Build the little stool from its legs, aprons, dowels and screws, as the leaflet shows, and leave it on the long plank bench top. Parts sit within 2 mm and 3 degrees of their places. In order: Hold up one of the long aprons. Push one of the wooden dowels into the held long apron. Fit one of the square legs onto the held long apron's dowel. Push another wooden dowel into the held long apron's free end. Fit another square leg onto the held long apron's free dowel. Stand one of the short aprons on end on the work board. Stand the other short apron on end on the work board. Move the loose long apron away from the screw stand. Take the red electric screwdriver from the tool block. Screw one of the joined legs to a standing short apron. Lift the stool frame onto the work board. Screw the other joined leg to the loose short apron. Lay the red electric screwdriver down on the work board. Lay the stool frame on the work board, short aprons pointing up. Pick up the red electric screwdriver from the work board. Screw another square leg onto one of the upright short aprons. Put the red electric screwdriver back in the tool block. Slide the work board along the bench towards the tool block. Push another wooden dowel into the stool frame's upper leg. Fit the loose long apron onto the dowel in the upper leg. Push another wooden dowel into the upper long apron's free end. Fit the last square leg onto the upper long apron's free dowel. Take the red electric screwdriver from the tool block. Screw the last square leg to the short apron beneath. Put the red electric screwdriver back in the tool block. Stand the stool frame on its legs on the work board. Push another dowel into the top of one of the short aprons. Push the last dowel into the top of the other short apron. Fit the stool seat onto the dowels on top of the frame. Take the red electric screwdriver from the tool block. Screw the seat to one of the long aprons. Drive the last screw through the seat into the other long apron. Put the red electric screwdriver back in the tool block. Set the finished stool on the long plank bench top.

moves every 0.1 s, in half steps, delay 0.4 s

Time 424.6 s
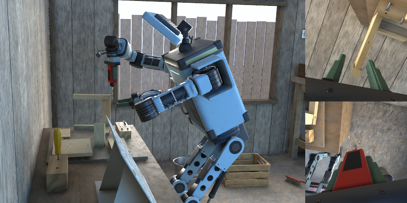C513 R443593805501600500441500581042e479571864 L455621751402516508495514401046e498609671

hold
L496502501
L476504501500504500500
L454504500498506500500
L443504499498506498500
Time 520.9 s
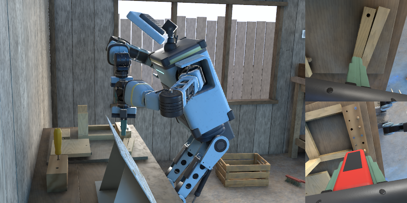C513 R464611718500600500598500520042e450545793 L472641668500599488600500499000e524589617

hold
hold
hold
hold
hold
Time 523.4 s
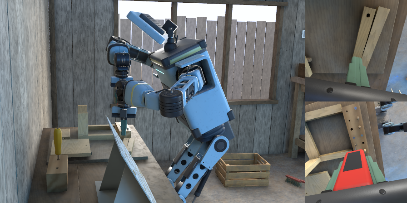C513 R464611718500600499598500520042e450545793 L472641668500599488600500498000e524589617

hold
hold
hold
R500500500
R498492500
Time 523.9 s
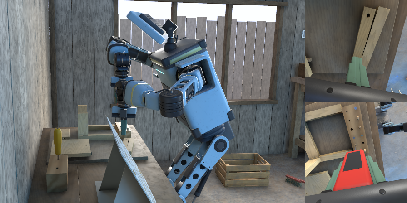C513 R464611718500600500598500520042e450545793 L472641668500599488600500498000e524589617

R498482500
R500470500 L500504500
R500460498 L504522501500498500500
R498452500 L508540503
R490446503500498500500 L508544503
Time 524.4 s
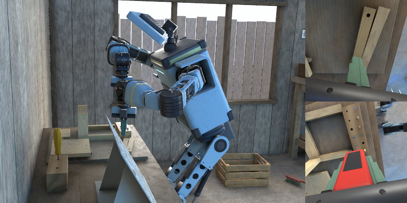C513 R464611718500600499598500520042e450545794 L472641668500599488600500499000e524590617

R477444511500496500500 L506540501500498502500
R449440525500494500500 L502534502
R418438539500490500500 L498526500500500500500
R403438547500486500500 L484516502
R400440550500486500500e497490539 L472510502
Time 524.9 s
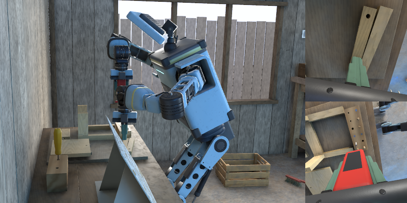C513 R463600718500600499598500521042e451541795 L473647668500599488600500499000e525592617

R399440548502486500500e502488530 L466510501
R399438546502486500500e503490520 L467508498e475500509
R399436546500486502500e503490510 L468508500
R401438547500486502500 L470506500
R411444542500488500500 L480488501
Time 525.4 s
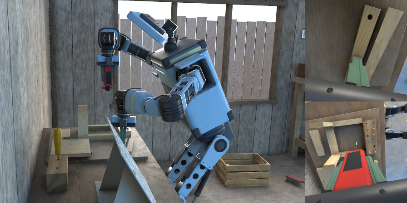C513 R443584729500600499595500530042e450538806 L470652669499599488600501500000e523594618

R424454534500490500500 L496466499498500500500
R458472518 L510454499490500501500
R487490506 L524456499480500501540
R500498500502498502500 L536470501466500501540e471486512
L544486500454502500540e456482520
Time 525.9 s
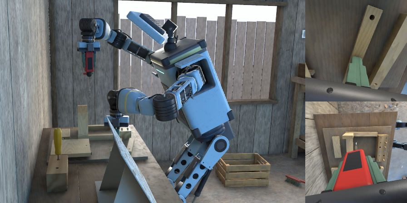C513 R417568742501600499591500542042e451536807 L463651669500599488600500500000e518594621

L544494500452502500535e449480525
L540496501456500500500e441466530
L538494501460500499500e436444535
L534494499464500499500e435434541
L524494499474500499500e450446537
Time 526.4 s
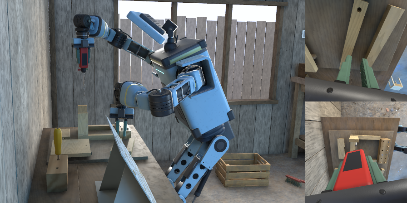C513 R411564744500600500589500545042e451535805 L470642669499594465600501499028e512590623

L512498500488500498500e473474524
hold
L502502500
hold
hold
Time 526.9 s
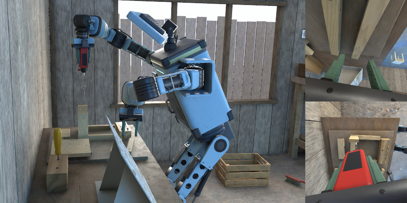C513 R411564744500600500589500545042e451535805 L479641669498576435600500498048e497577632

hold
R500500500
hold
hold
hold
L502520502e493498507
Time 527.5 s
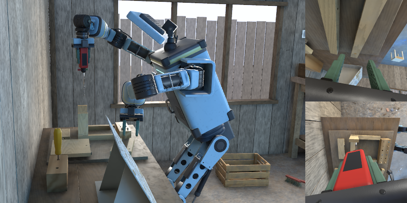C513 R411564744500600500589500545042e451535805 L479641669499575434600499498048e496576633

L502540502e486498514
L500548502e480498519
L500548502e482500517
L500544500500500502500e486508516
L500538500
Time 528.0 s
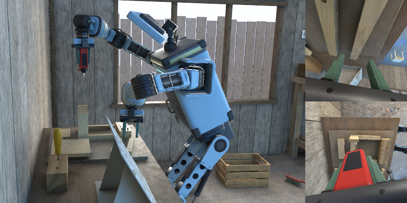C513 R411565744500600500589500545042e451535805 L480644669499575434600499498048e495576633

L502522500
L500506500500500500500
hold
L500500500500500500464
hold
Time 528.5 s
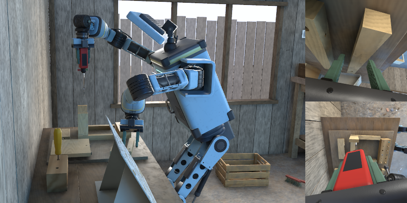C513 R411565744500600500589500545042e451536805 L480655669499575434600500498048e491578637

hold
hold
hold
hold
L500472502
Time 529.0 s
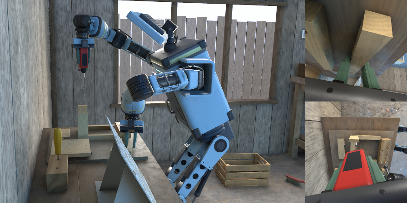C513 R411565744500600500589500545042e451536805 L480656669499575434600500498023e491578637

R502498500500502500500 L499442504500502500500e500452500
L483422522502514500500e490424513
L466414545504528497500e478406535
L452414565506542497500e478404545
L442418578506548497500e480420547
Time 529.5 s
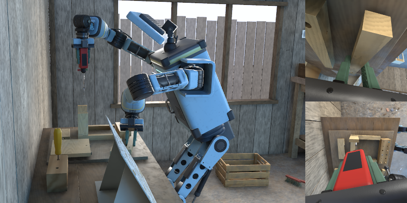C513 R411565744500600500589500545042e451536805 L480652669499575434600500498023e491577637

L438420583508552497500e489436542
L437422585508552497500e495444535
L437426589506554497500e495452535
L432432594504556499500e493456539
L429452600502556502500
